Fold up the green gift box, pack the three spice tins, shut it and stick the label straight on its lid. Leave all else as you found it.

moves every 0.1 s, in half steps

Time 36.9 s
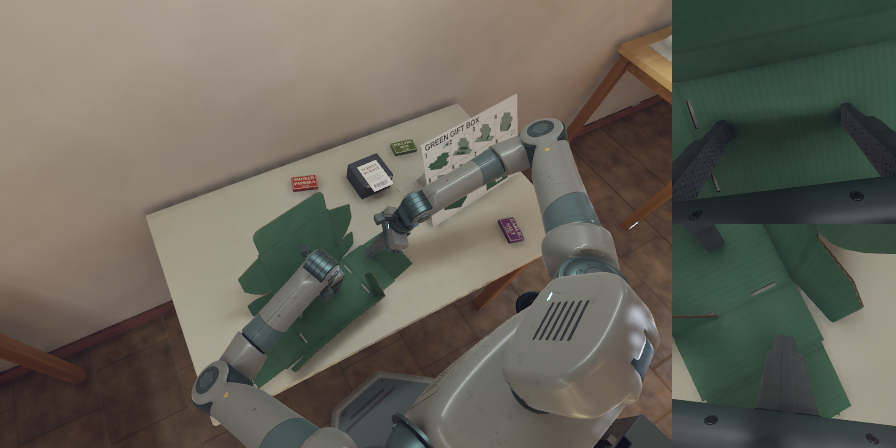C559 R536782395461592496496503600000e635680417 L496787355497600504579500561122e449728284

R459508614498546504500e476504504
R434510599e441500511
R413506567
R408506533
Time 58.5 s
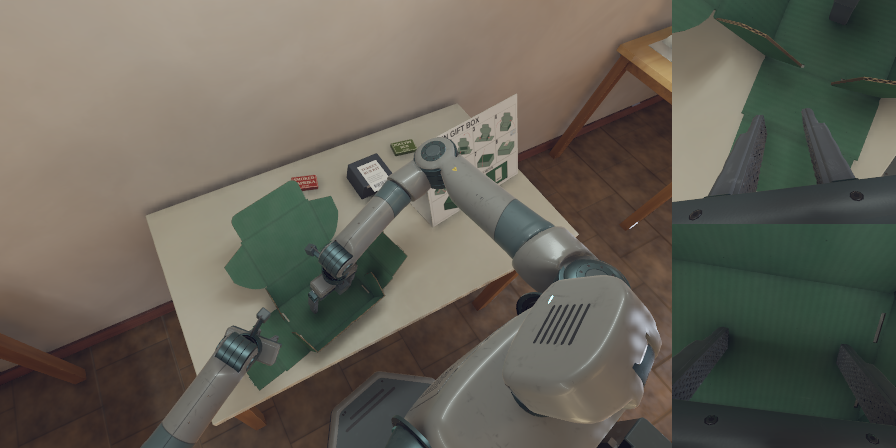C559 R506787360497600503576500565119e569687408 L462777326509592537596502472040e422702225

L475502466467418487511
L477502466467418487500
L479502466467418487511
L481502465467420487500
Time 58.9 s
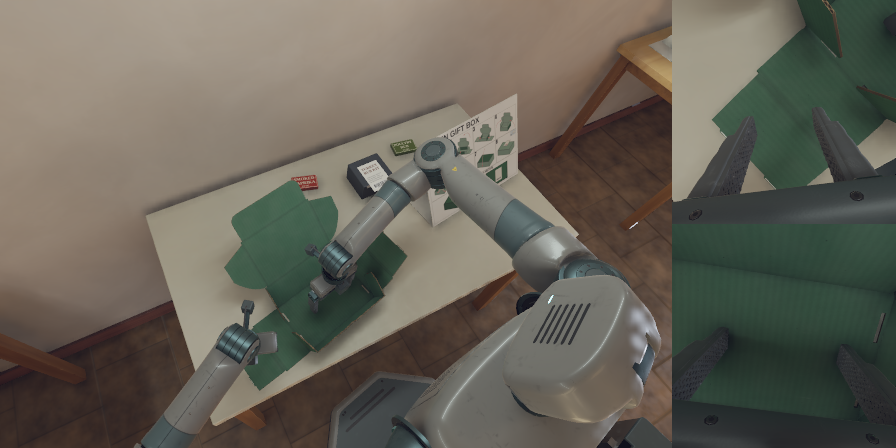C559 R506787360497600503576500565119e569687408 L459777320503597523598493517062e422703228

L479502466467420487510
L481506465471428486500
L482512471475438490507
L484530475483458493500
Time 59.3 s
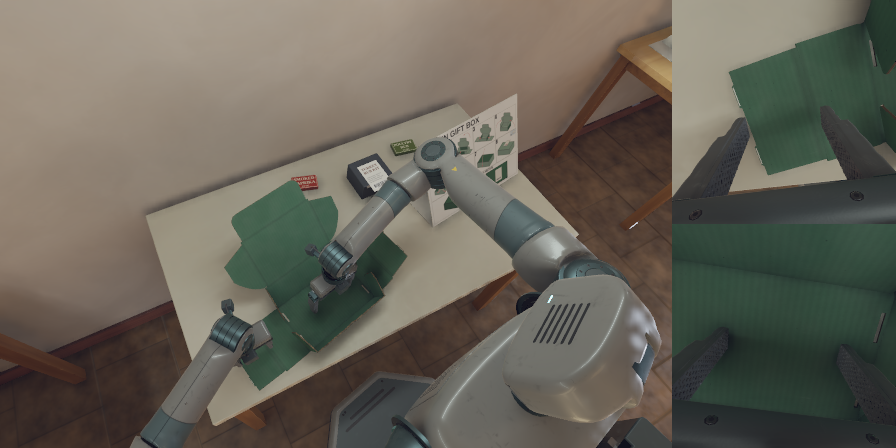C559 R506787360497600503576500565119e569687408 L456778315503599510585492553079e422705231

L484544481490476497500e504510498
L491548487
L496544494
L502532502
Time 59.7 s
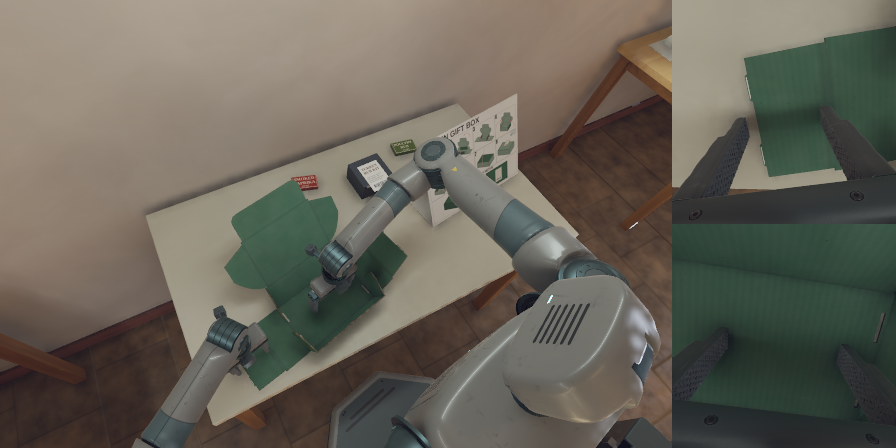C559 R506787360497600503576500565119e569687408 L453785312505600504576494565079e423706230

L506522506
L515510513
L521506516
L521504518
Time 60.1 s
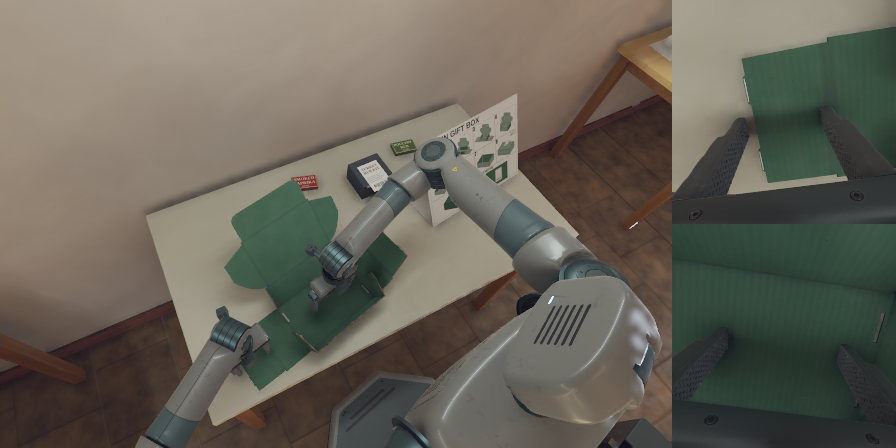C559 R506787360497600503576500565119e569687408 L454787313503600503576496565080e424708232

L519502517
L513494511
L506488506
L498490498
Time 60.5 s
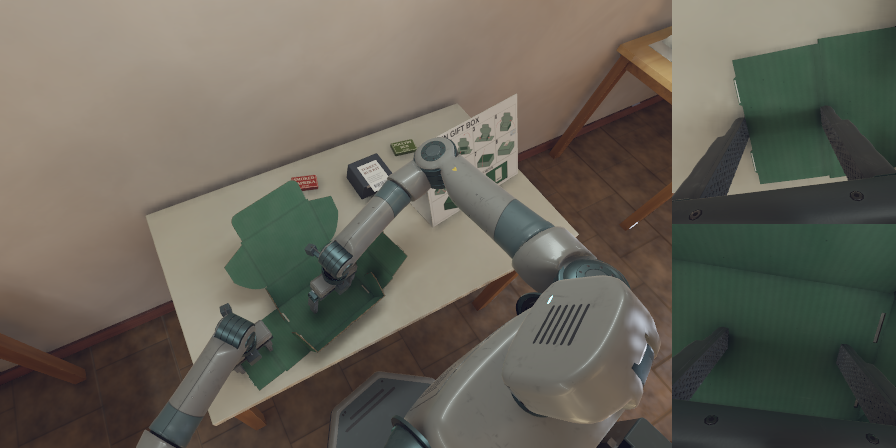C559 R506787360497600503576500565119e569687408 L455787314503600503576496565080e424709234

L489496491
L489506491
L494512494
L508510505
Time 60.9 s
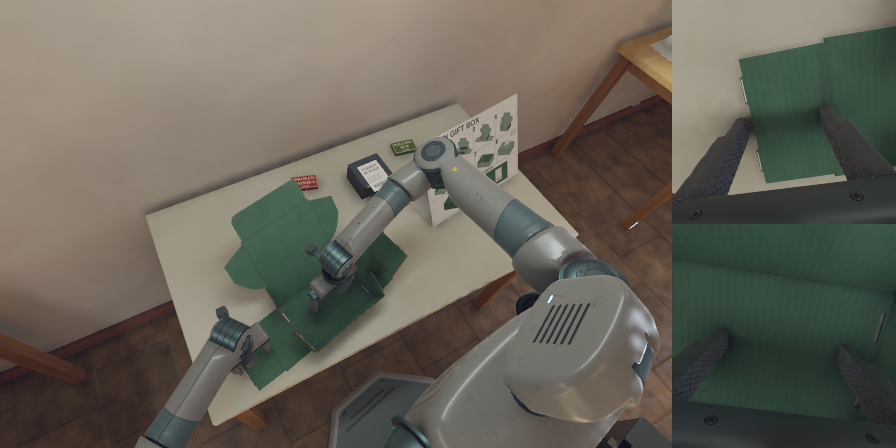C559 R506787360497600503576500565119e569687408 L454787313505600504576494565079e424708231

L517506513
L517504515
L517502515
L513498511
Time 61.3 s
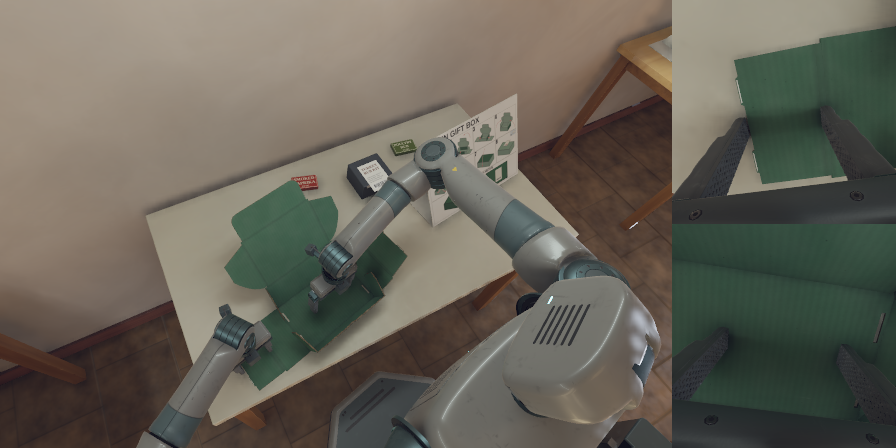C559 R506787360497600503576500565119e569687408 L455787314503600503576496565080e424709233

L511492507
L508484505
L509472507
L513458509
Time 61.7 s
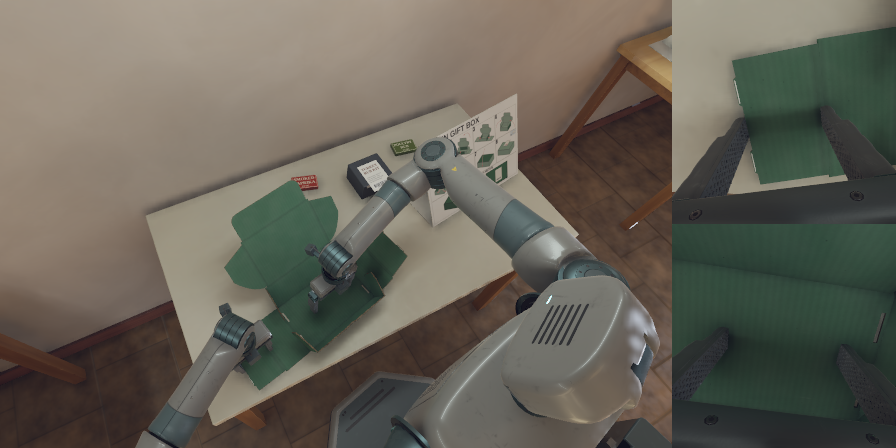C559 R506787360498600503576500565119e569687408 L455786314504600503576495565080e424708233

L515446511
L519440515
L521438516
L530428524504502496500
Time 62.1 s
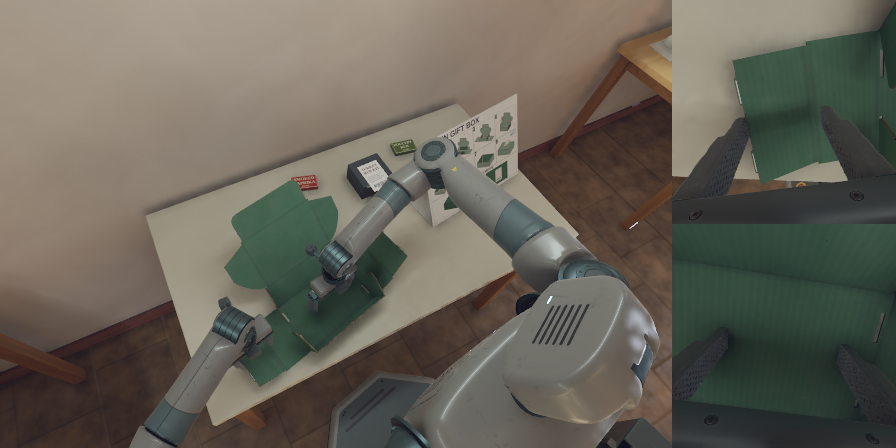C559 R506787360497600503576500565119e569687408 L457777315504600503576495565080e423706235

L536418529506502494500e488474531
L541420533506500494500
L541430533506500494500
L549432540506500494500
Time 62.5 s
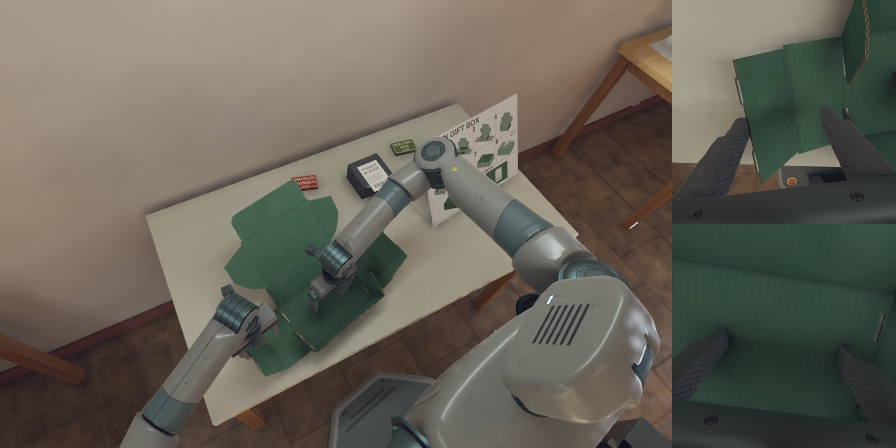C559 R506787360497600503576500565119e569687408 L462765320506600505576492565079e421702240

L560426549
L569430557
L566442555
L549464542
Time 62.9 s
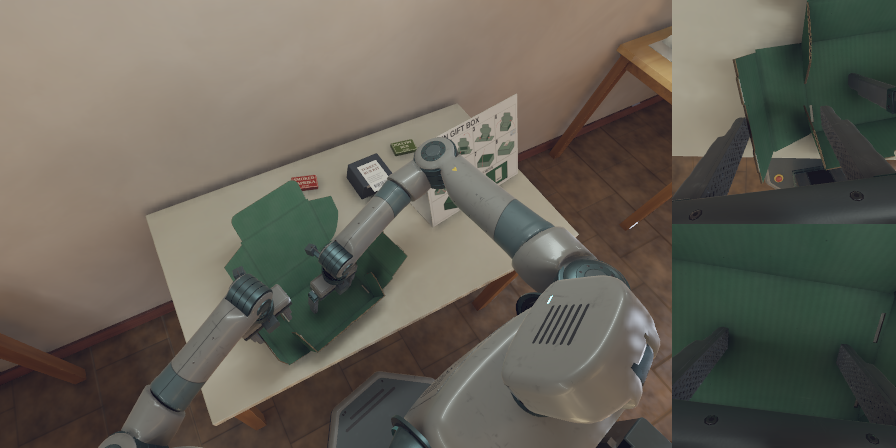C559 R506787360497600503576500565119e569687408 L471755327508599507575489565079e421701252

L530484526500502498473
L513498511502500498500
L506506504504500498460
L508508505504500496468
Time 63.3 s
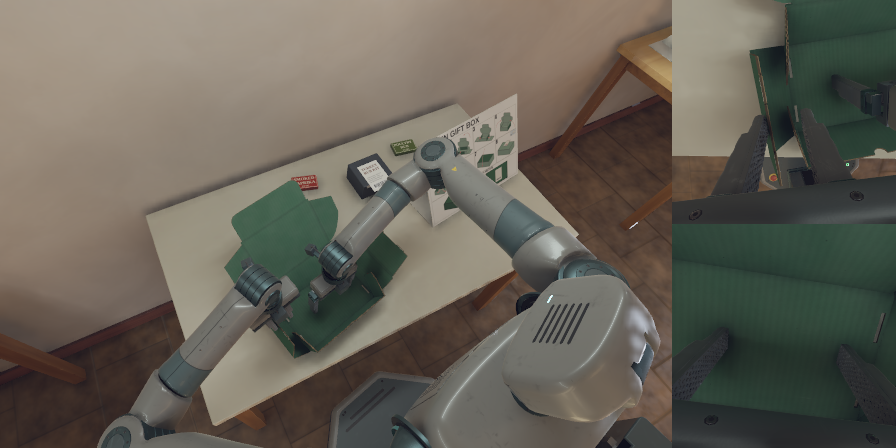C559 R506787360497600503576500565119e569687408 L474753330509599507575489565027e422701256

L515504511506500494473
L526496522
L537494531
L534498529504502496500
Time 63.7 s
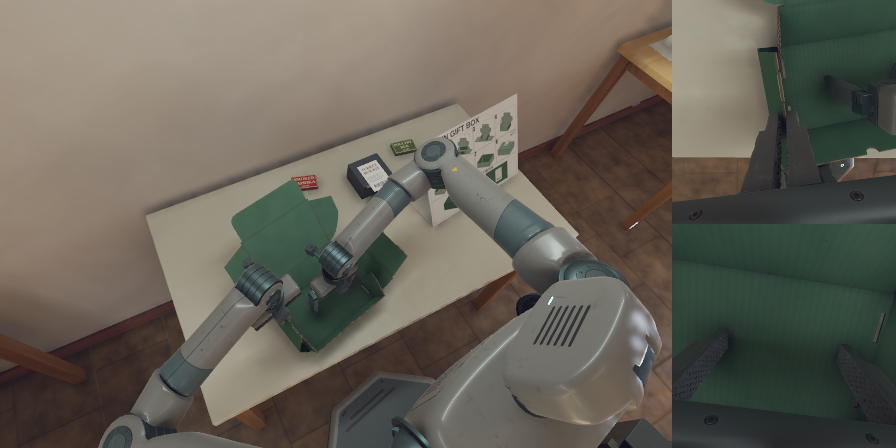C559 R506787360497600503576500565119e569687408 L477752332510599509575487565007e423702259

hold
hold
hold
L500514500502500498500
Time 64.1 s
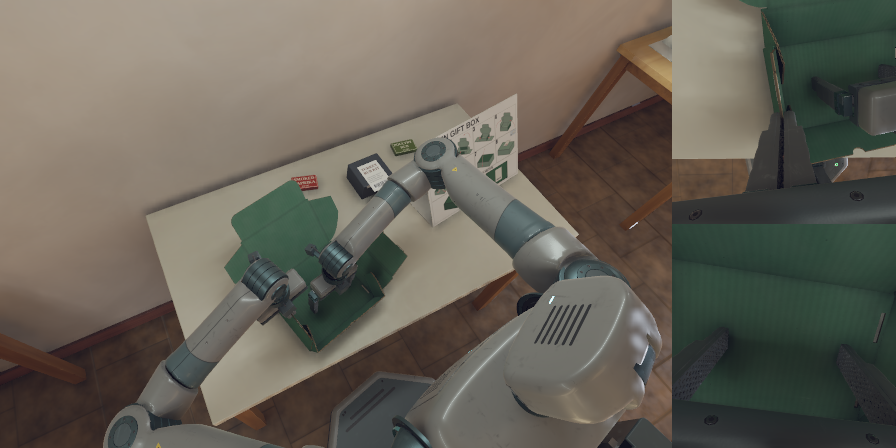C559 R506787360497600503576500565119e569687408 L480751335512599510575485564002e424702261

hold
L500512500
hold
L496514496
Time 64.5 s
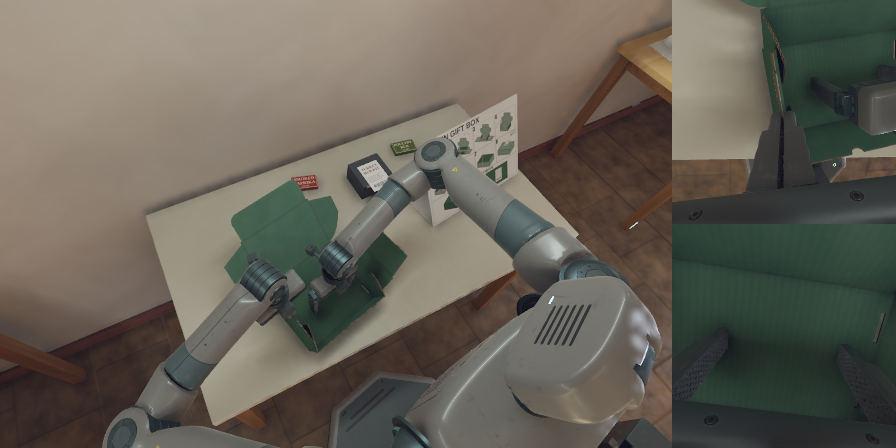C559 R506787360497600503576500565119e569687408 L480751335512599511575484564002e423702260

L487516489498500502500
L474518478496500504520
L459520467494500506500
L446520454494502506530
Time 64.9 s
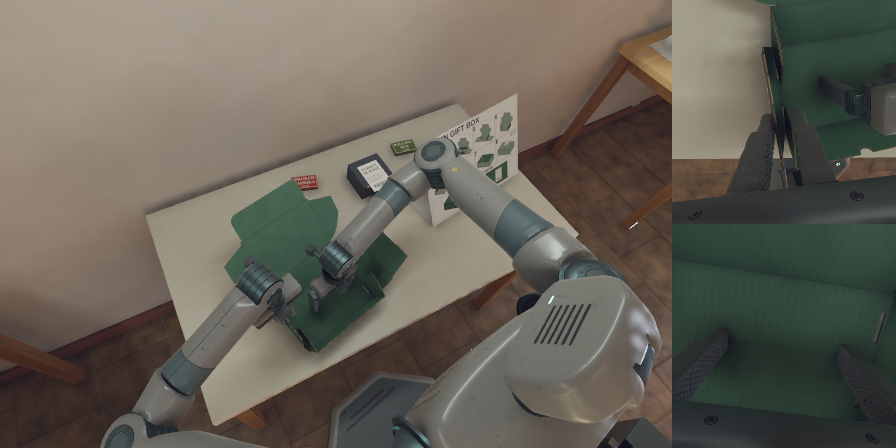C559 R506787360497600503576500565119e569687408 L477752333512599510575485564022e423702257

L433508443495500508500
R504514502 L425502434496500506510
R506498502 L416500428
R506474504502500502497e502478506 L414496426502500498497e483458379
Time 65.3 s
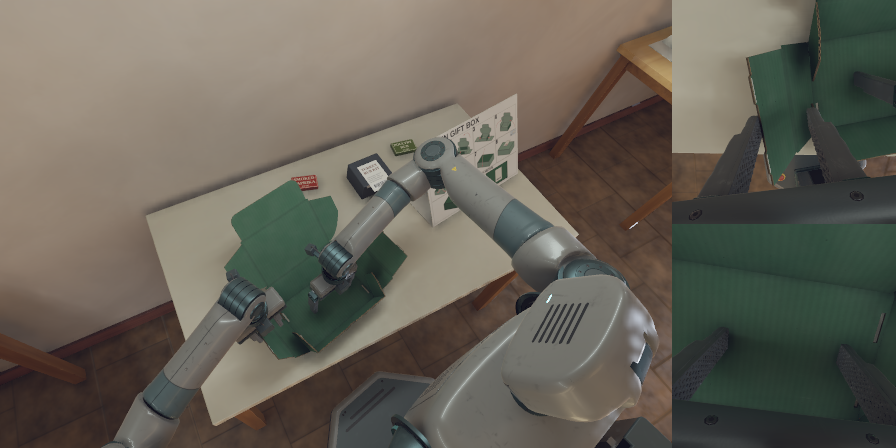C559 R506787360497600503576500565119e569687408 L467754324508599507576489565051e420699244

R508446503e505460512 L418492428507500491500e490454368
R506428504500500502496e505448514 L429488435509500487489e494454372
R506428502 L444488446511500487500
R510434503500500500497 L459494463509500489493
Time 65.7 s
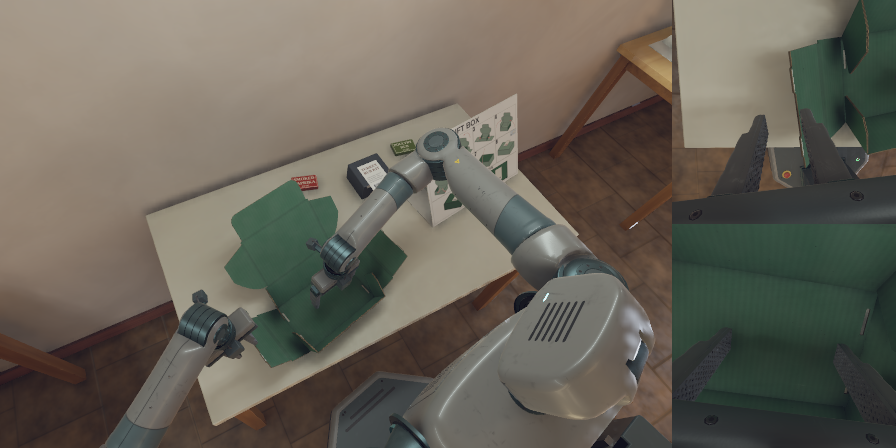C559 R507778360497600503576500565112e570680410 L453753312514598511575482564037e418692224

R517432509 L474502480509500491500
R525420514500492500496 L487510489507500491496
R536408521500480498500 L493514492507500491500
R542412527500460498497 L498514494507500491497
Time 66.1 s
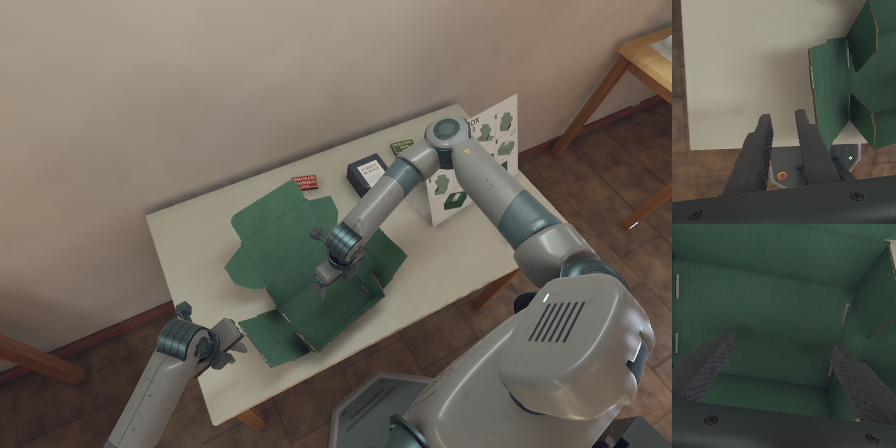C559 R509768362497600504575500567105e574672412 L449753309518597515574476563026e419690215

R542434529500440496500e542438519 L498516494509500491500
R538462527500424496500e541454517 L498518494508500493496
R534484527500416496500e533466511 L498520496506500494500
R532492528502412496506 L500522498504500496500
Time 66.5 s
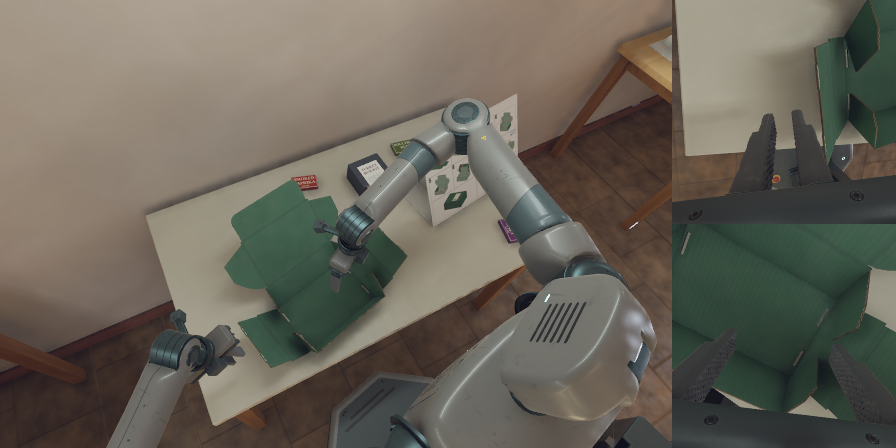C559 R516758367497600502544499590102e581664416 L448756308523595520573470562019e421690211

R532496528502412498500 L504524500504500496500
R532496528502412498505 L504524502504500496497
R532496528500412498500 L504524500
R532496526500412496503 L504524502504500498500
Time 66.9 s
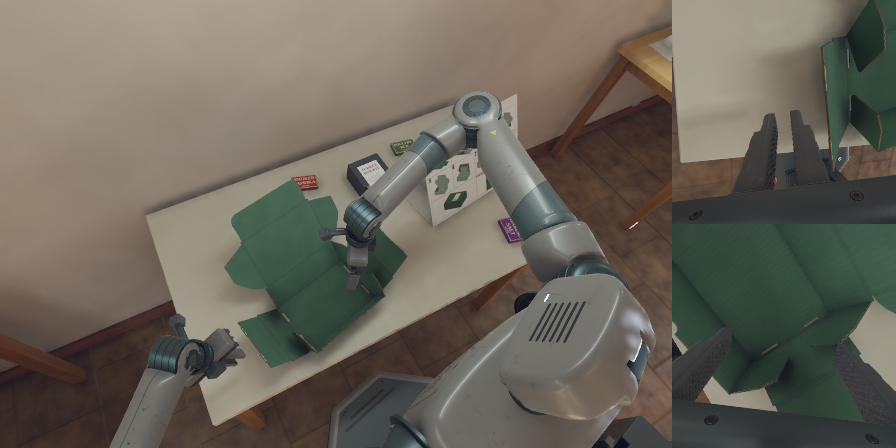C559 R521757371497600502497498600112e587660417 L448760308526594522572466561016e421691210

R530496526500412496500e527476506 L504522502
R530496526502414496504 L506520502
R528496524502420498500 L506516502
R526504520502434498503 L506516502
